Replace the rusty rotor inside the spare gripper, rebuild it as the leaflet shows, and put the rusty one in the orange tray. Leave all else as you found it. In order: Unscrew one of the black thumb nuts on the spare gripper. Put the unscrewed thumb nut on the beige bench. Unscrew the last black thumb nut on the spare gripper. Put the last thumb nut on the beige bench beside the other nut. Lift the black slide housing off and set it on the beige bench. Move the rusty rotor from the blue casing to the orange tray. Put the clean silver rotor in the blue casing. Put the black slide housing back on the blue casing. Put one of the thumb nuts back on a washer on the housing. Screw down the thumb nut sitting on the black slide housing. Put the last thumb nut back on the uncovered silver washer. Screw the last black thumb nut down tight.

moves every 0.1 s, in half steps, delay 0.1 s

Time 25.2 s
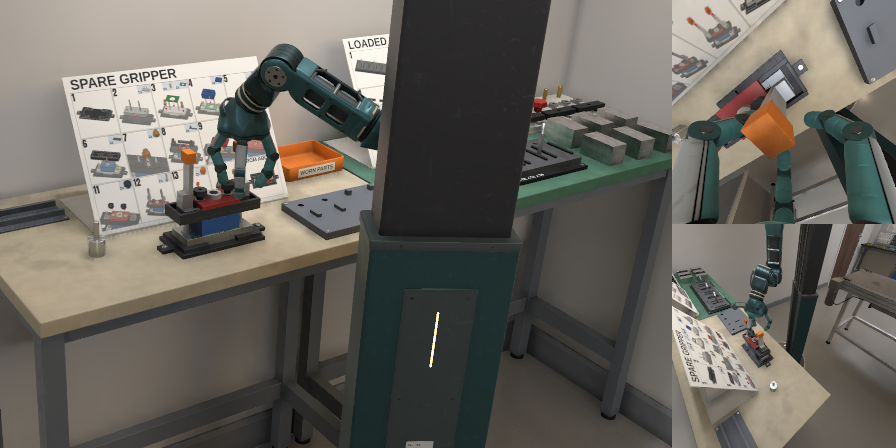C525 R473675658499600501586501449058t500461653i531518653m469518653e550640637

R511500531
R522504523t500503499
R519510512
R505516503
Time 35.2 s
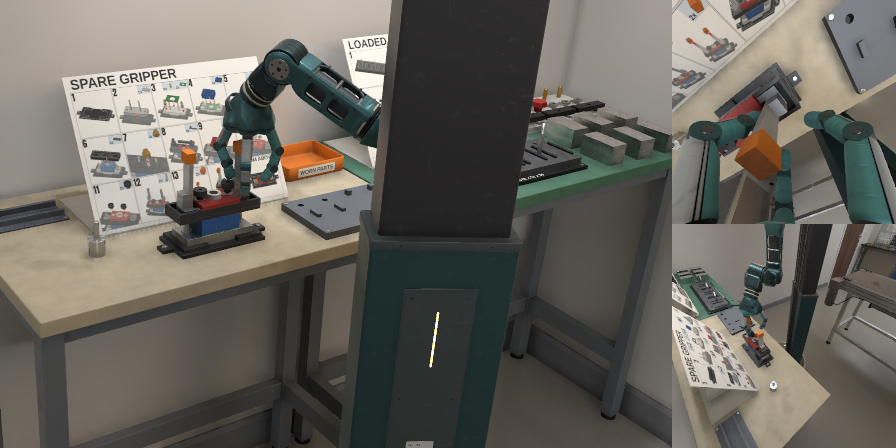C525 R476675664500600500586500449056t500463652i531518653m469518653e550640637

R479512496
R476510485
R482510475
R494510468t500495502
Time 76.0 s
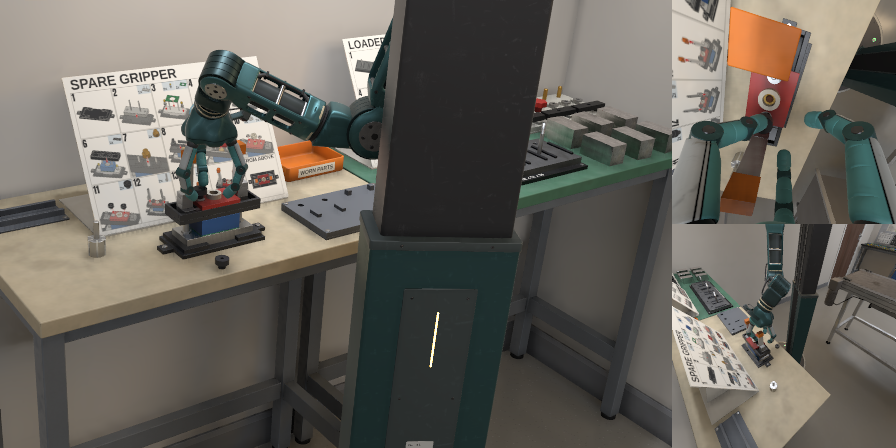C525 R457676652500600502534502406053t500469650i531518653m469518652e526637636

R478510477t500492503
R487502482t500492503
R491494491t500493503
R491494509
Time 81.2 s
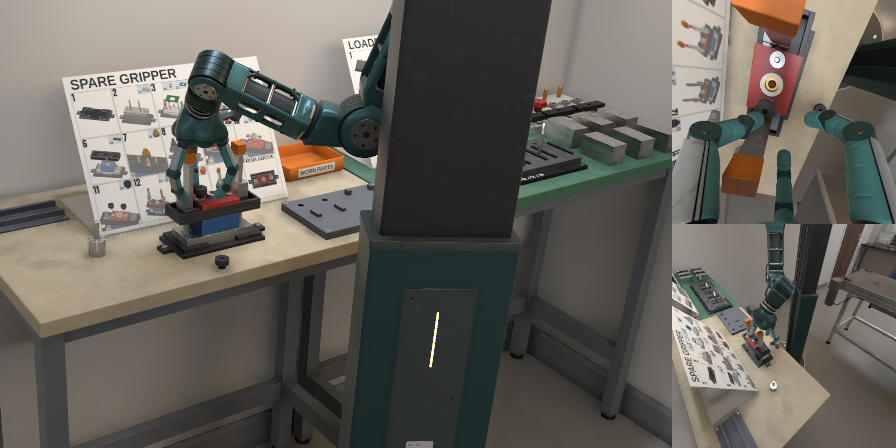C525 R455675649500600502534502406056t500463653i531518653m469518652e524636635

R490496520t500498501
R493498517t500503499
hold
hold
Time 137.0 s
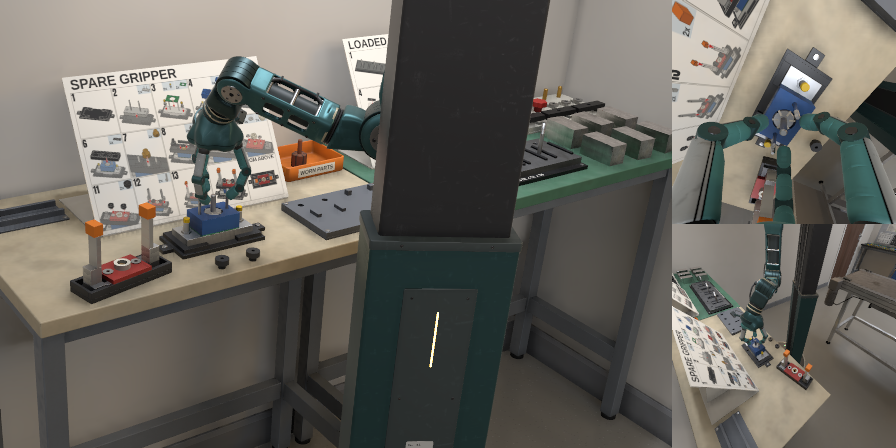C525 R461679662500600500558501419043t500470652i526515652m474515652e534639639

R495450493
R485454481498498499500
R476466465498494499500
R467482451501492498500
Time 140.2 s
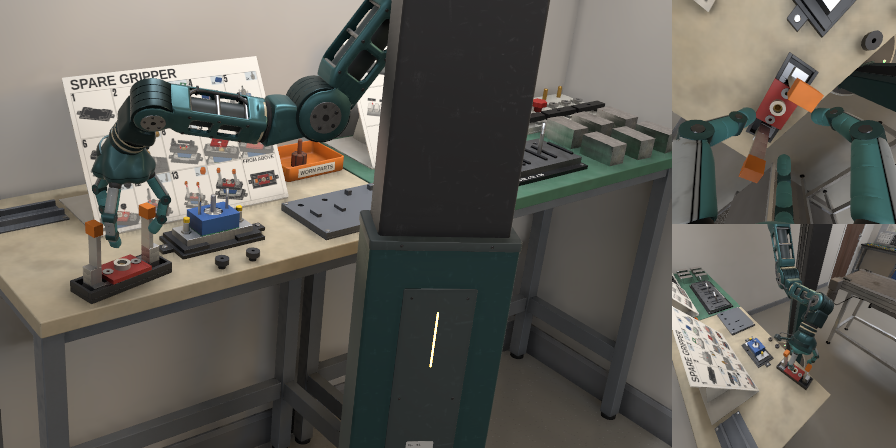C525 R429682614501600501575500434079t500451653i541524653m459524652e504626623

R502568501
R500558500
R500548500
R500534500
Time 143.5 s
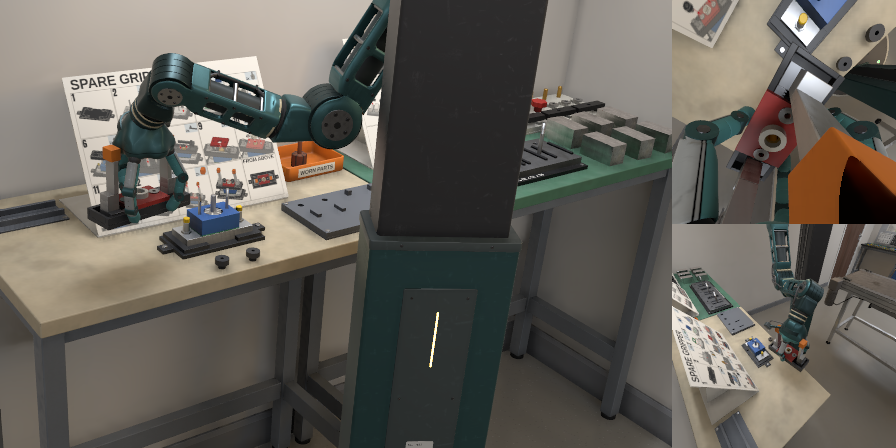C525 R436672625500600500572500430072t500453655i538522654m463521655e510630627

R559494573500510500500
R557494573502510501500
R556494574503510499500
R557494573503510499500
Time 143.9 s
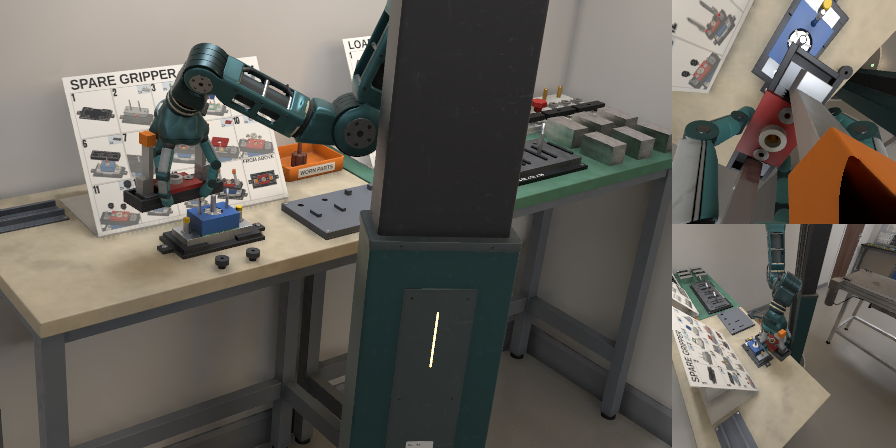C525 R449672641500600500566500425072t500453655i538522654m464521655e521635634

R556494570502510501500
R552496565500510500500
R539498550500508500500
R527504534502504501500
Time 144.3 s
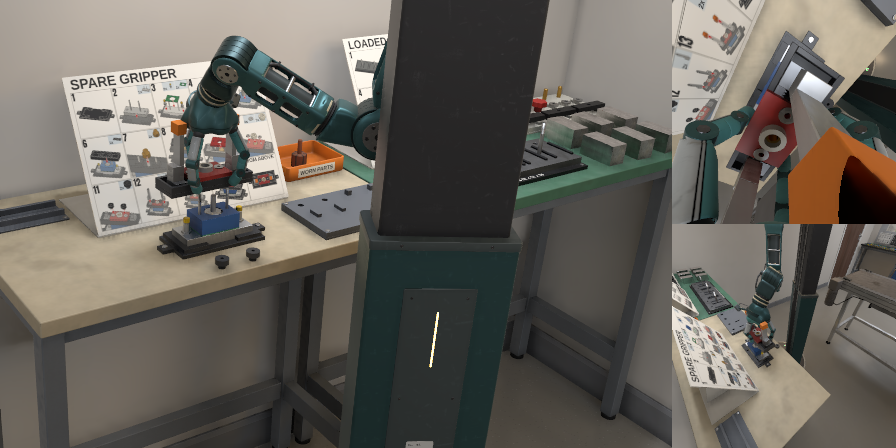C525 R460672656500600499560499420072t500453655i538522654m464521655e531638638

R514508516
R504508505
R501504498
hold
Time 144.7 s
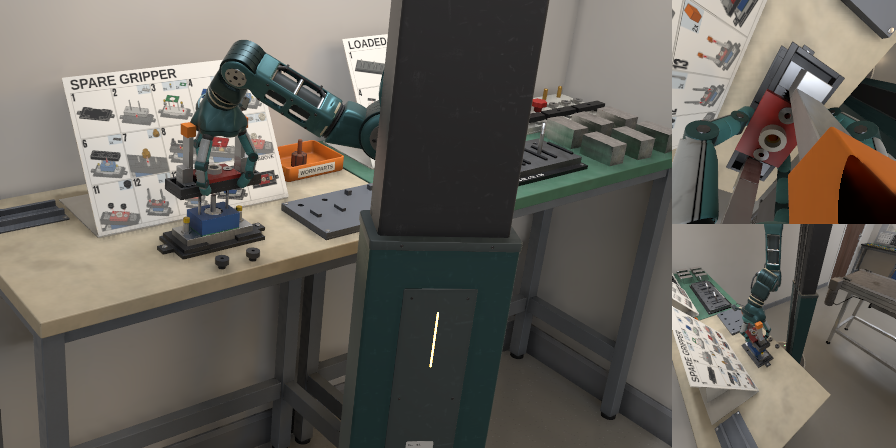C525 R462675659500600499560499420072t500453655i538522654m464521655e535639638

hold
R502492501
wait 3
R501494498502502501500
R502496496502504501500
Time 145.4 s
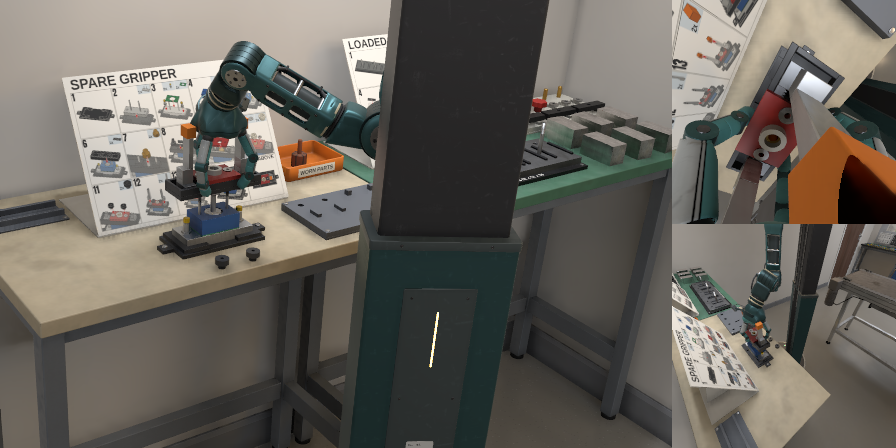C525 R462675659500600500559500420072t500453655i538522654m464521655e535639638

R502498496
R501502498
R501504498
R501504498
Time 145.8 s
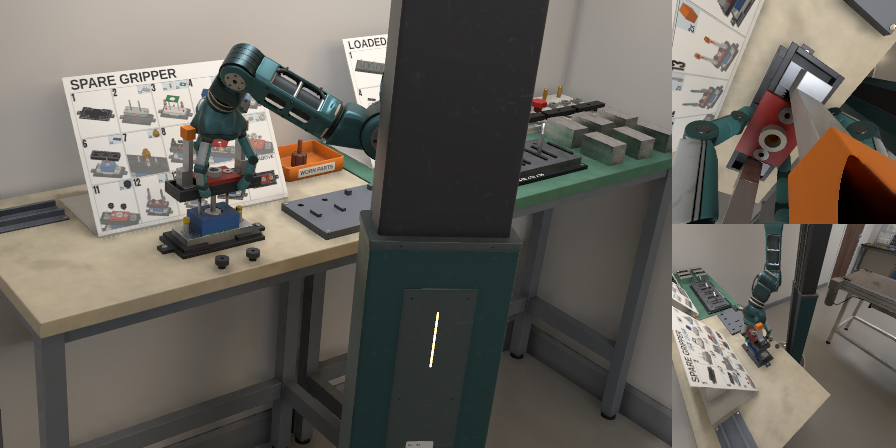C525 R462676659500600500558500419072t500453655i538522654m464521655e535639638

R500504500
R502504501
R503504499
R501504498
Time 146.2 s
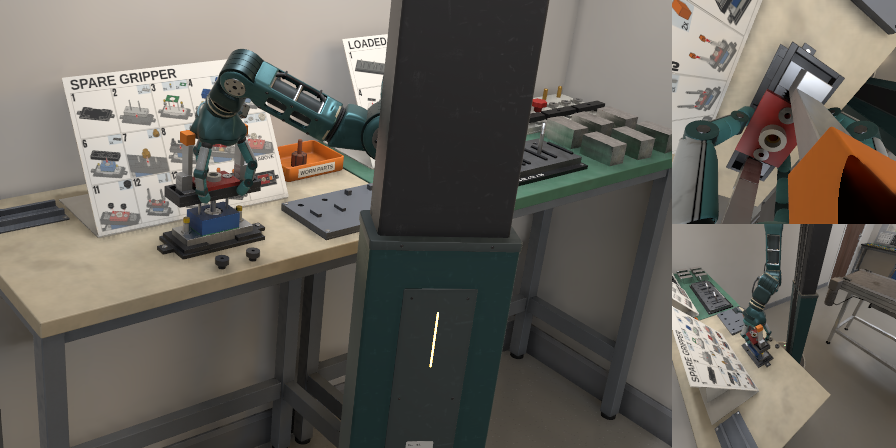C525 R462678659500600500558500419072t500453655i538522654m464521655e536639638

R500504500
R500504500
R503504499
R503504499
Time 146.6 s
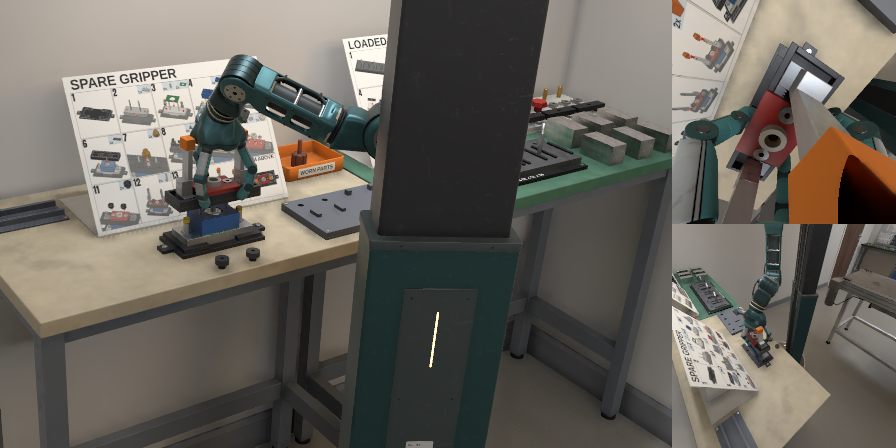C525 R462681659500600500558500419072t500453655i538522654m464521655e537639638

R503508499
R503512499
R500494500500500500500
hold
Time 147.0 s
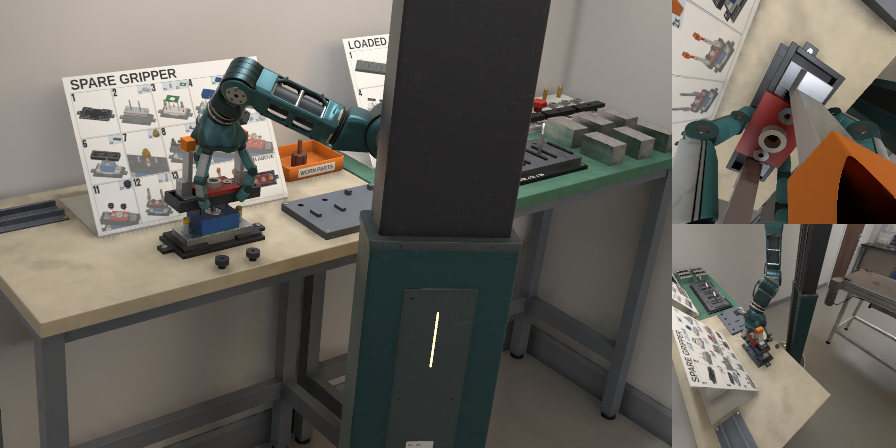C525 R462681659499600501558501419072t500453655i537522654m464521654e537639638

R497494501
hold
hold
hold
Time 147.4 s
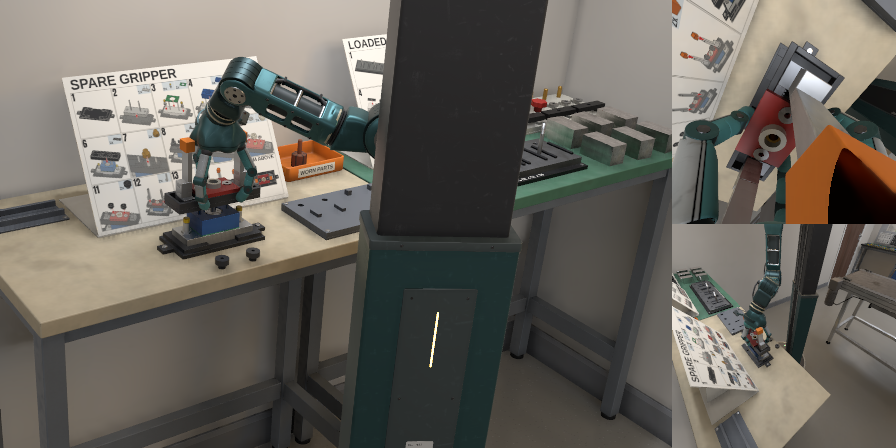C525 R462681659500600500558500419071t500453655i537521654m464521654e537639638

hold
hold
hold
R503494499500502500500
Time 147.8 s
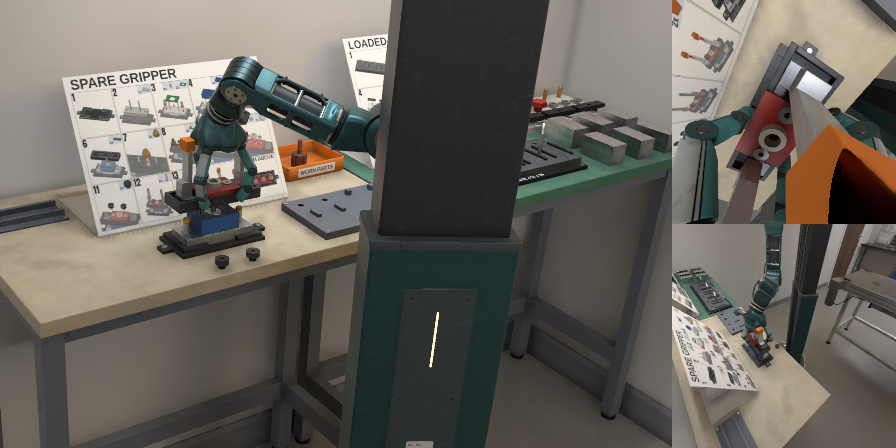C525 R462681659500600500558500419071t500453655i537521654m464521654e537639638

hold
R503496499
hold
R503498499
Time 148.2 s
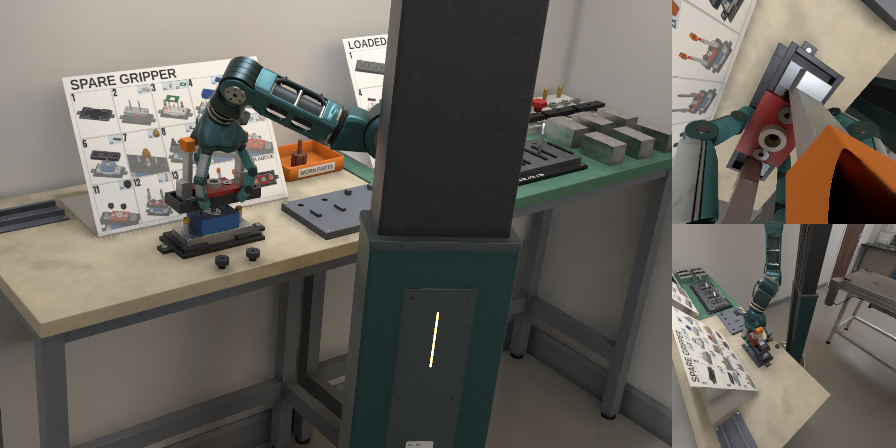C525 R462681659500600500557500418071t500453655i537521654m464521654e537639638

hold
R503498499
R500498500
R500500500
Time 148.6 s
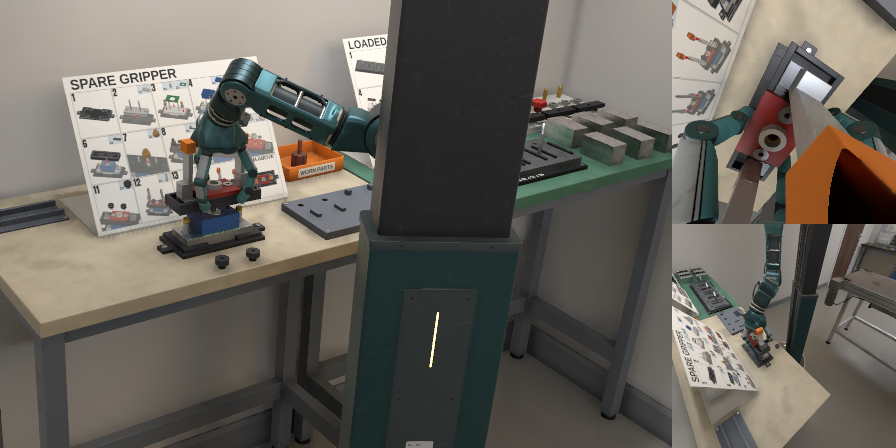C525 R463682659500600500557500418071t500453655i537521654m464521654e537639638

R501500498
R503500499
R503500499
R502502501
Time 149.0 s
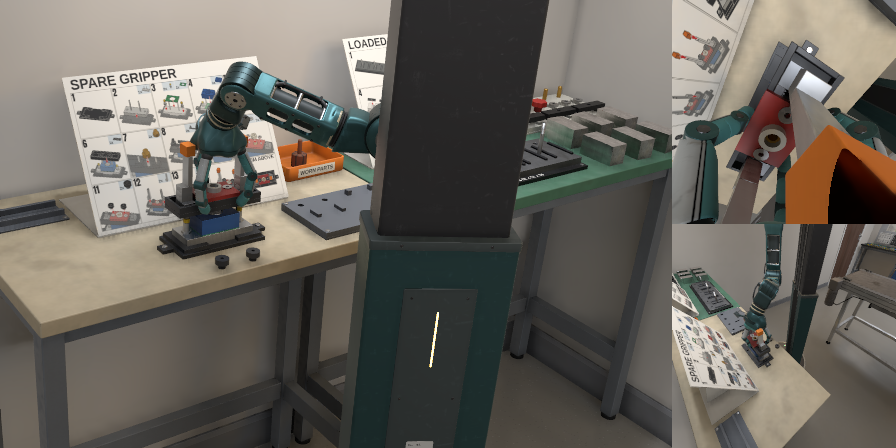C525 R462684659500600500558500418071t500453655i537521654m464521654e537639638

R500502500
R501502498
R501502498
R503502499
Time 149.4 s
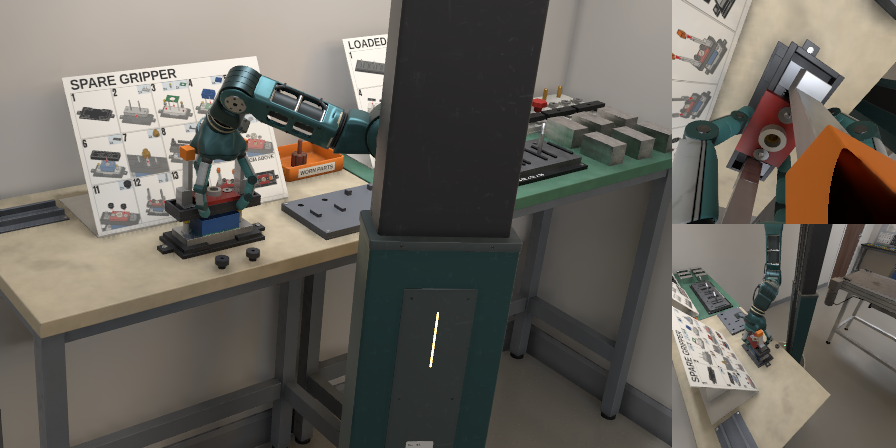C525 R462685659500600500557500418071t500453655i537521654m464521654e538639638

R502502501
hold
hold
Rt500507499i509505500m492505500
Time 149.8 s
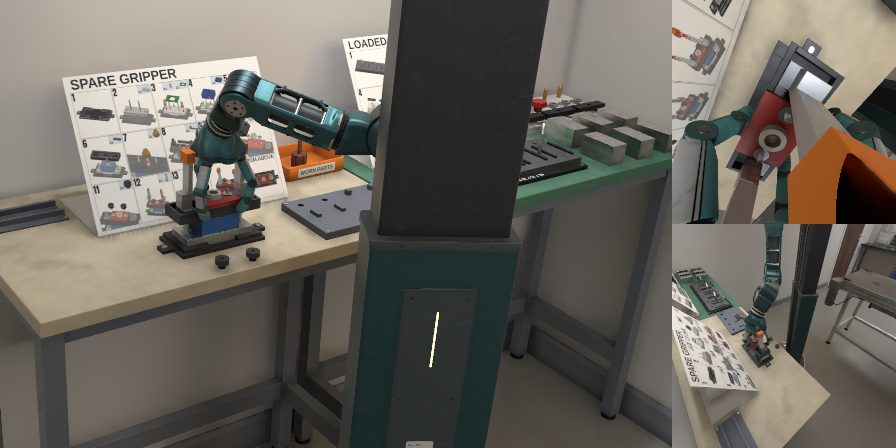C525 R463687659500600500557500418071t500453655i537521654m464521654e538639638

Rt500465495i524514499m477513499
Rt500457492i527516498m473516498
Rt500458490i525514495m473516495
R503508499t500497498i502501498m496502498
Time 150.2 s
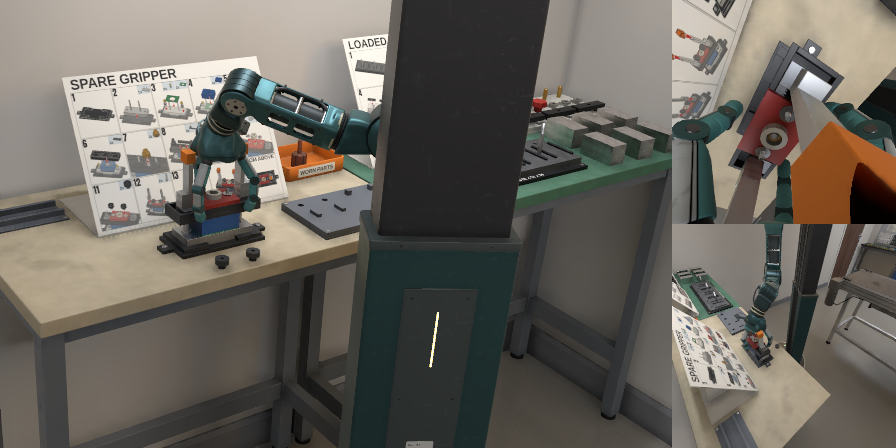C525 R462686659499600500557500418116t500427653i555532654m446531655e538639638

Rt500519504i491495500m508496500
Rt500524505i488493501m512493501
Rt500516502m508495500
Rt500508500i496498500
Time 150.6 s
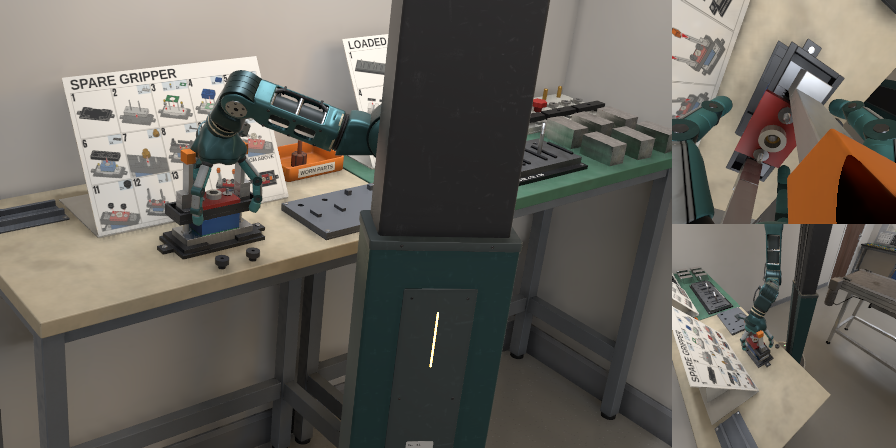C525 R463687659500600500557500418112t500433652i554531652m445532653e538639638

Rt500504500
hold
hold
R500488500i498499500m502499500
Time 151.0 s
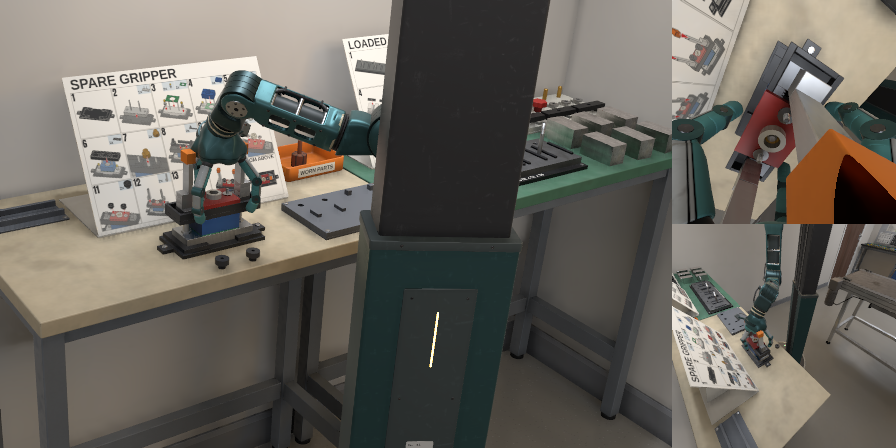C525 R463687659500600500557500418105t500438652i552530652m448530652e538639638

R500476500t500499500i499499500m501499500
R500464500t500509500i487492500m513492500
R500458500t500502500i499500500m501500500
R500460500t500508500i492495500m508495500
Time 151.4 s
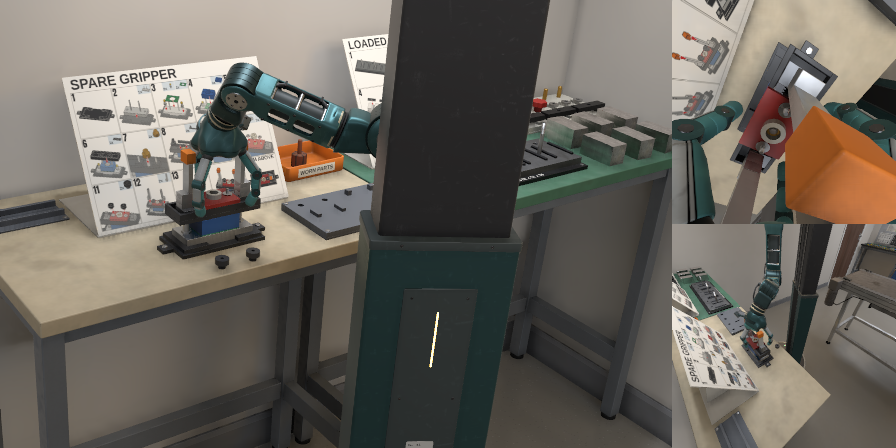C525 R463683659500600500557500418099t500439653i549528652m451528652e537639638

R500466500t500499500i506503500m494503500
R500480500t500499500
hold
hold
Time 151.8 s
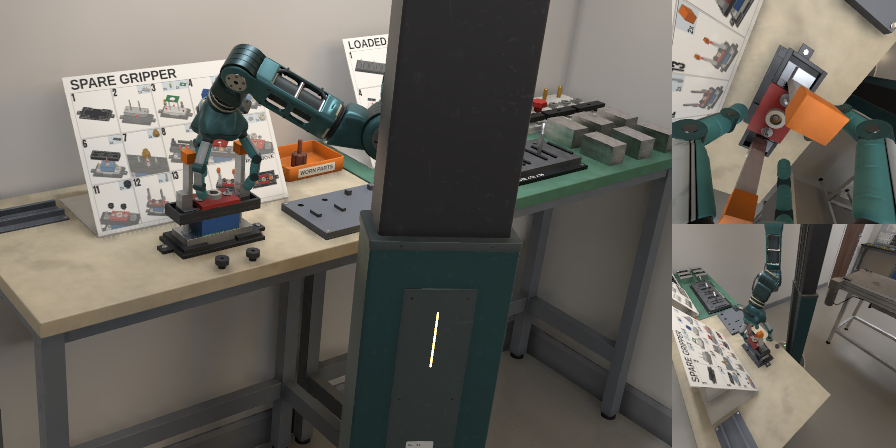C525 R463676659499600500557500418095t500443653i548528653m452528653e535639638

R500500500
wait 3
R500502500
hold
hold
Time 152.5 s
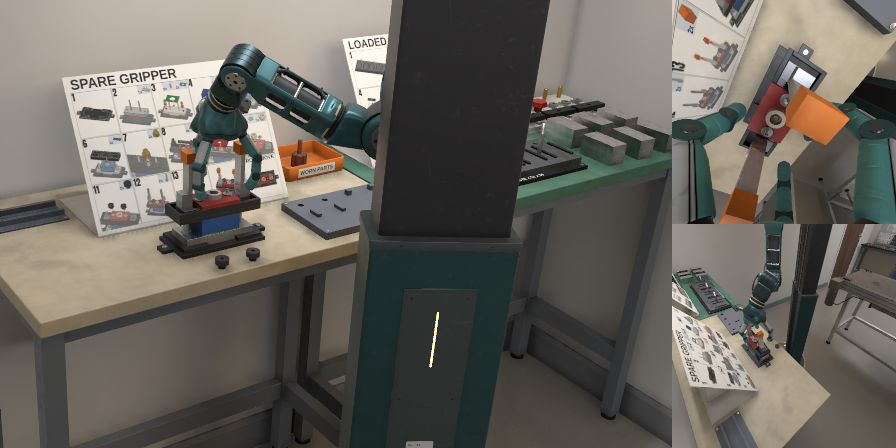C525 R463676659500600500557500418100t500442653i550529653m450529653e535639638

hold
R506496488t500506500i495497500m505497500
R515496472501498498500t500511500i490494500m510494500
R517498455501492498500t500512500i490494500m510494500
R516502443500488500500t500511500i490494500m510494500
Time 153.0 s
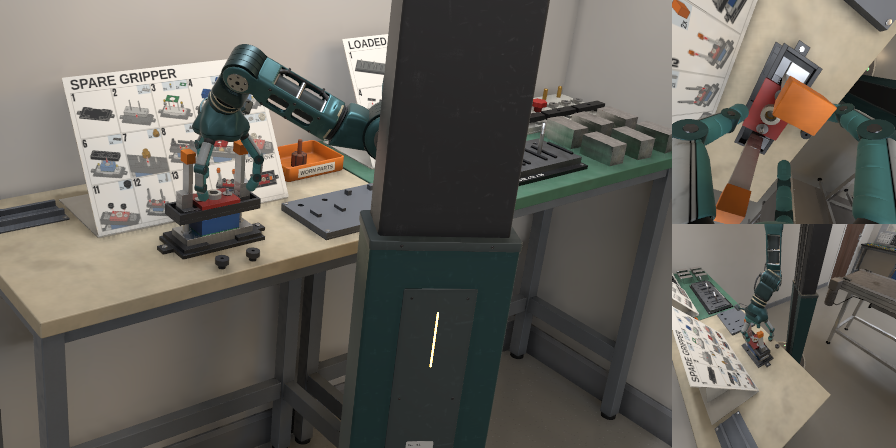C525 R464675656500600500558500418090t500447653i546527653m454527653e537639638

R523510447498488499500t500511500i490494500m510494500
R534518457498488499500t500512500i490494500m510494500
R547526475498490499500t500505499i494497499m506497499
R553534489499490502500t500519494i477486491m523486491
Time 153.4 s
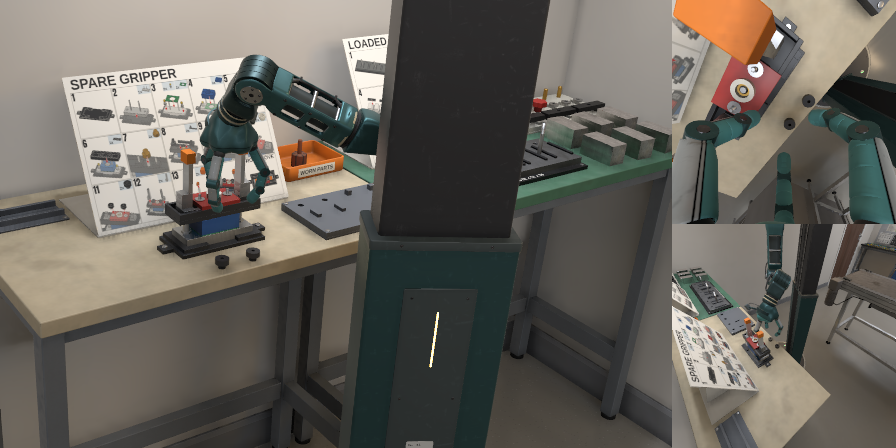C525 R469677645501600500565500424062t500462653i534520653m466520653e543640637

R549548496499492502500t500502500i497498500m503498500
R541556499500494500500t500511497i487492496m513492496
R523556499t500493503i508505504m492505504
R509550500
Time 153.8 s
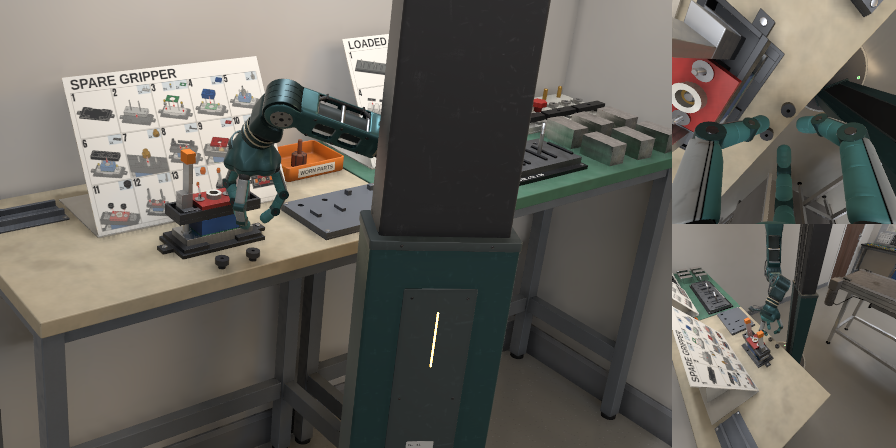C525 R480687643500600500569500428038t500471651i523513650m477513650e556640638

R500536500
R500522500
R500510500
hold
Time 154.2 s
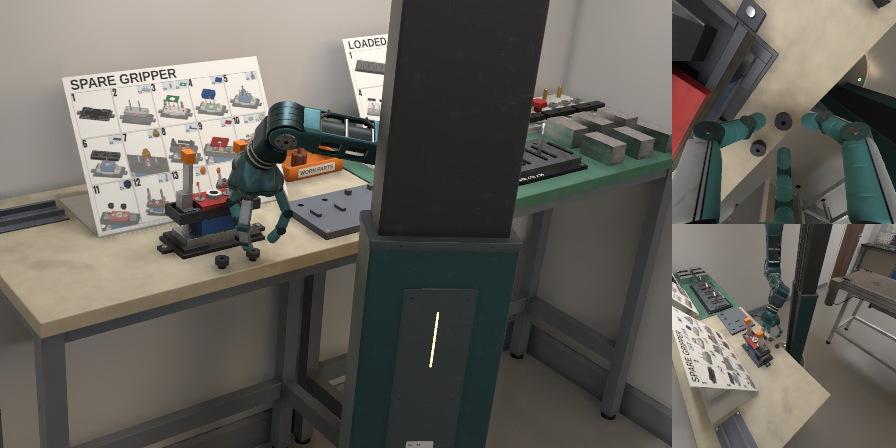C525 R481695643501600500570500428049t500467653i528516652m472516652e558640638

hold
hold
hold
R499514502
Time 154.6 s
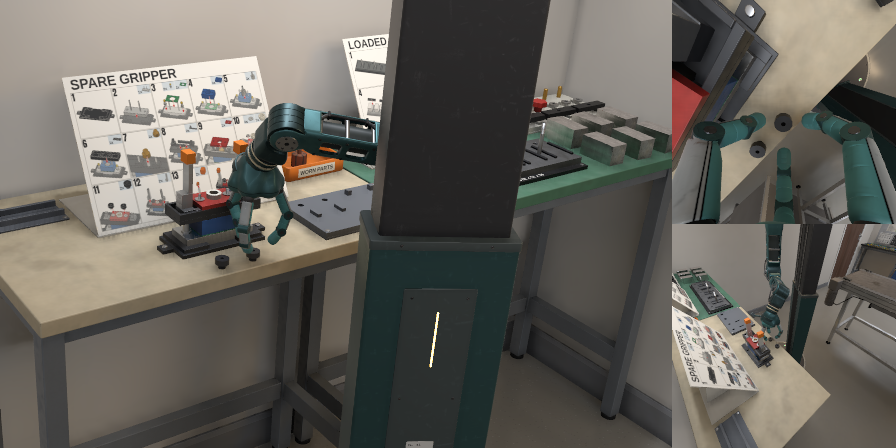C525 R481695643500600500570500428050t500467653i528516652m471517652e558640638

R501528503
R502530501
R502522501
R500512500
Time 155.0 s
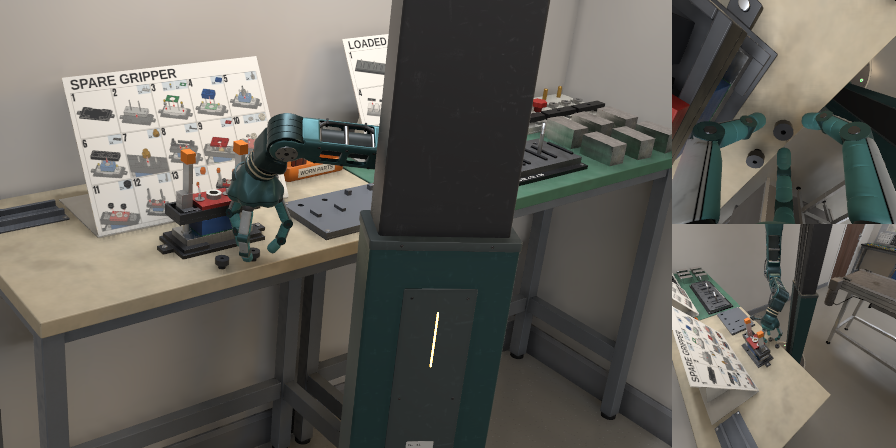C525 R481701644500600500570500428050t500467653i528516652m471517652e558640638

hold
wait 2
Rt500506500i495497500m505497500
Rt500511500i490494500m510494500
Rt500512500i490494500m510494500
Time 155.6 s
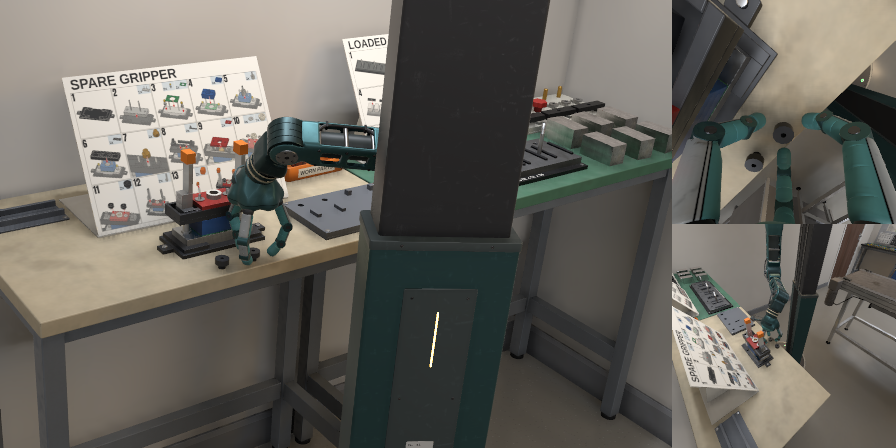C525 R481702644500600500570500428048t500468653i528516652m472516652e558640638

Rt500512500i489494500m511494500
Rt500503499i497498499m503498499
Rt500506497i492495496m508495496
Rt500509495i489493493m512493493
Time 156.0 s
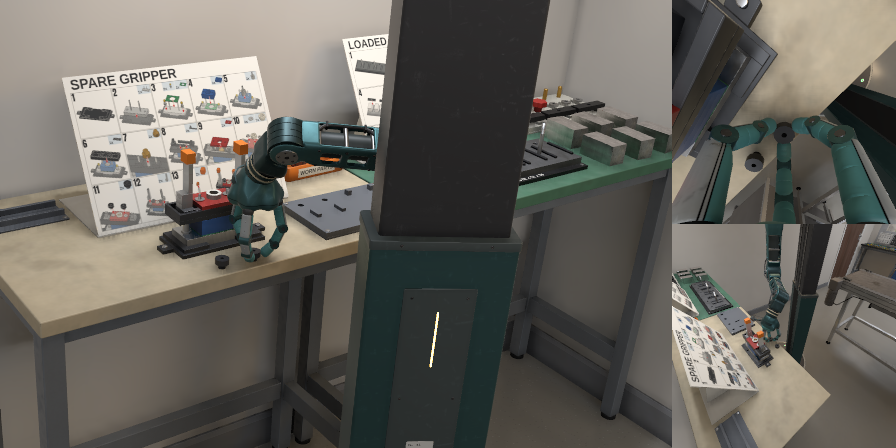C525 R481701644500600500570500428023t500481653i517510653m483510653e558640638

Rt500511496i488493494m513492494
hold
Rt500509497m512493494
hold
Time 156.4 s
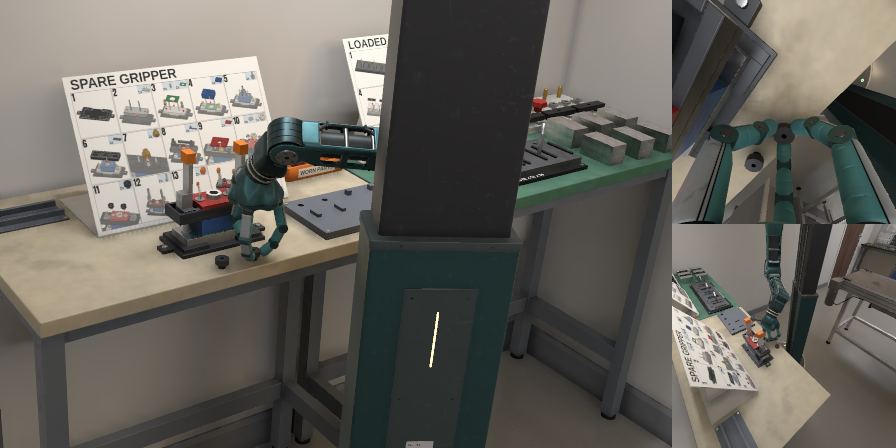C525 R481702644500600500570500428020t500482652i515509651m484509652e558640638

hold
hold
hold
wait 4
R500482500
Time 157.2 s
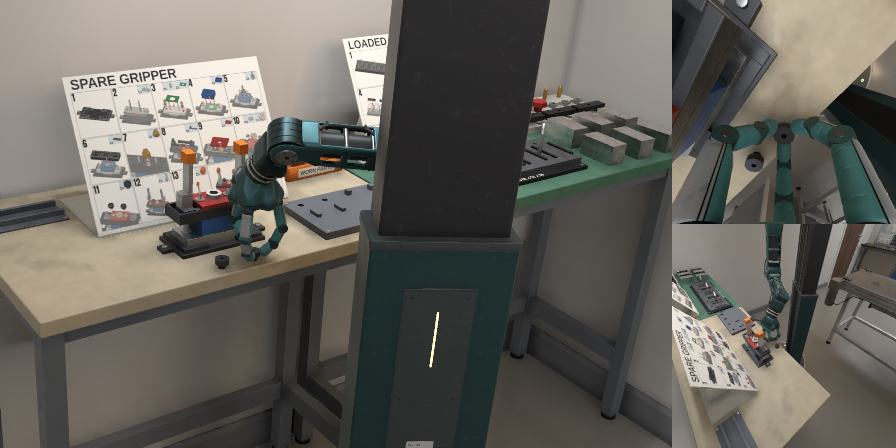C525 R481702644500600500570500428020t500482652i515509651m484509652e558640638

R500462500
R500440500
R496424500
R480418499500498500500
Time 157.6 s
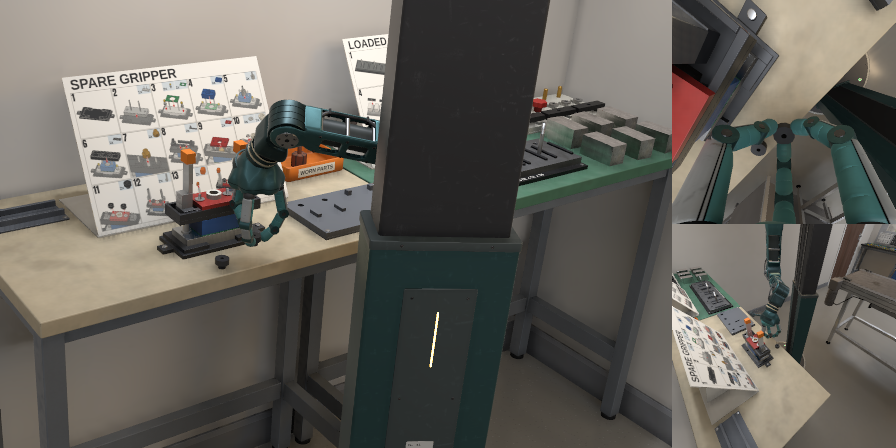C525 R481692644500600500570500428020t500482652i515509651m484509652e559640638

R462424498
R449436503498498499500
R443448511
R441466530501498498500
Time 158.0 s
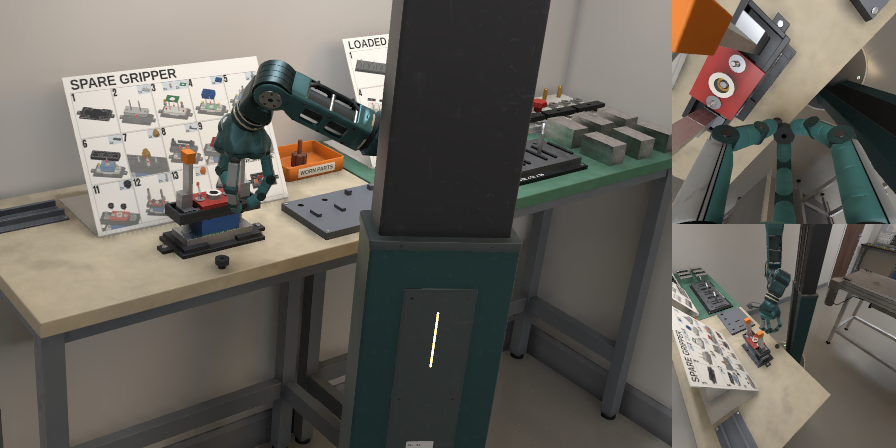C525 R472677644500600500570500429020t500482652i515509651m484509652e549640637

R447480549501496498500
R456490558
R463494558499496502500t500509495i490495495m513492493
R472498540501492503500
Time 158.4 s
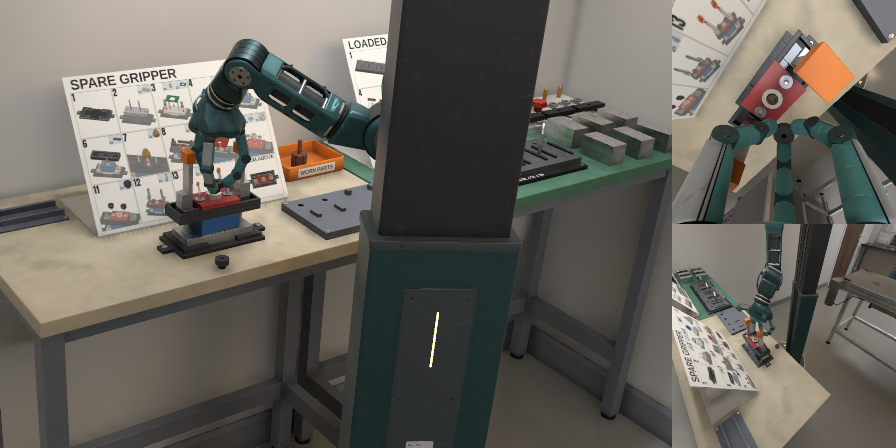C525 R461673654501600500572499431020t500482652i515509651m484509652e536639638

R480500521502488501500
R488500505502484501500
R494500499501484503500
R496502498500484500500
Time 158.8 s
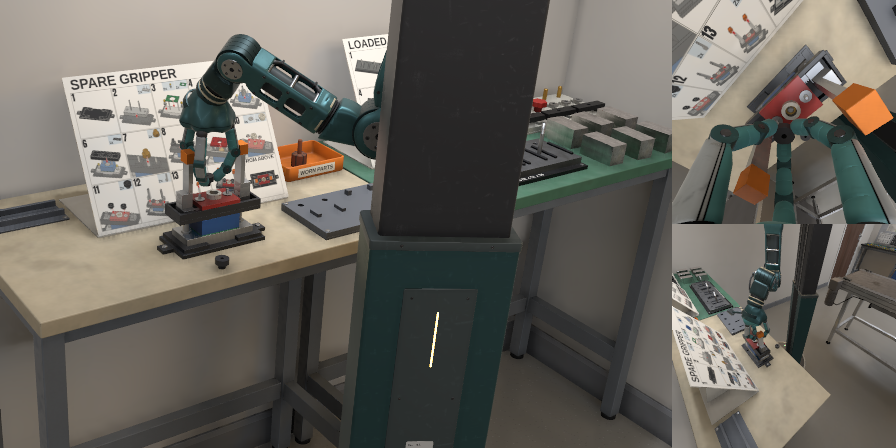C525 R457673658500600500578500438020t500482651i515509651m484509652e532638639

R494500499500484500500
R494500499500484500500
R495502497500484500500
R495502497499484502500
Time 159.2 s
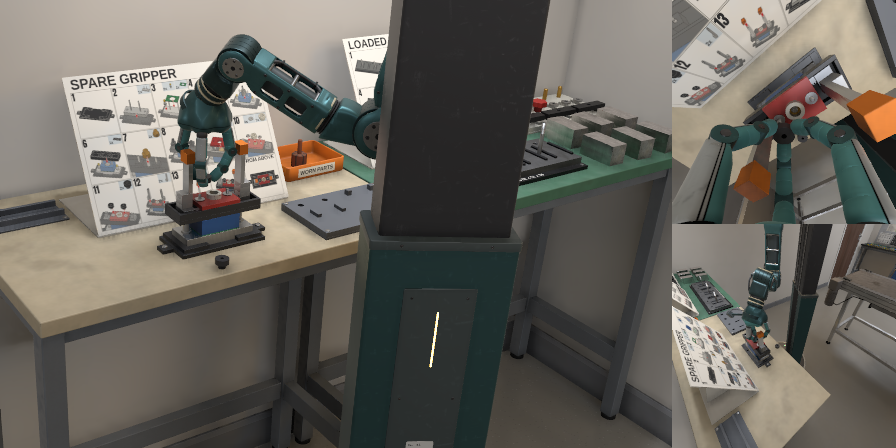C525 R456673658501600500585500448020t500482651i515509651m484509652e532638639

R495500497499484502500
R496502498500486500500
R494506499500488500500
R496512500
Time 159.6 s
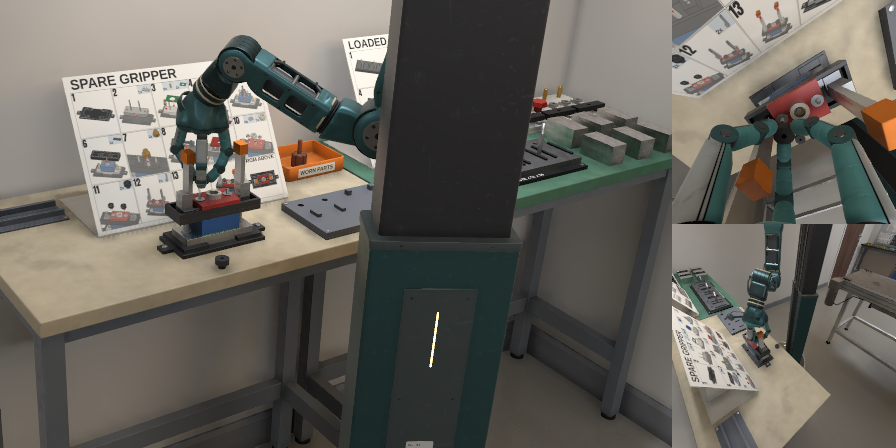C525 R455674658500600500591500458020t500482651i515509651m484509652e532638640

R500514500500498500500
hold
hold
hold
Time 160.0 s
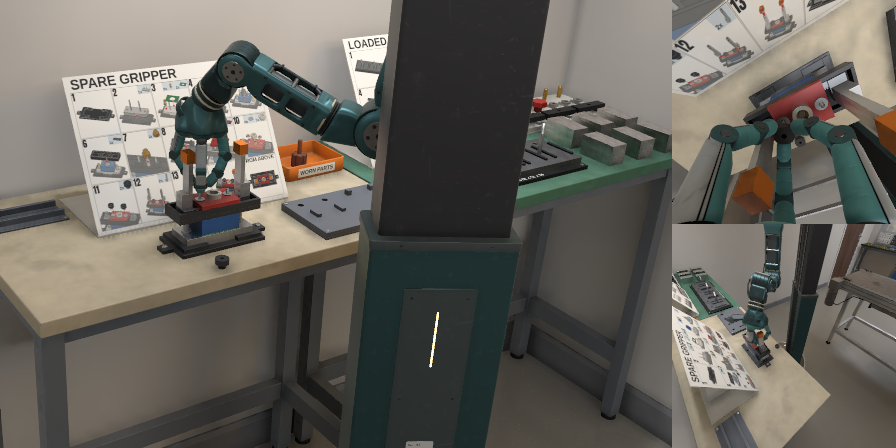C525 R455676657500600500591500460020t500482651i515509651m484509652e533639640

R500500500
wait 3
R500500500
R499502502
R499504502i490495496m513491493
R500506500
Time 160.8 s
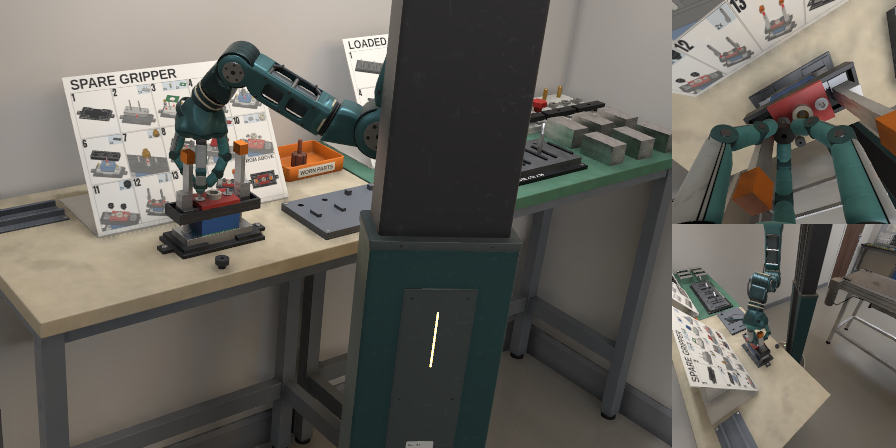C525 R455676658500600500591500459020t500482651i515509651m484509652e533639640

R500506500
R500506500t500508496i489495495m513491492
R500506500
R500506500
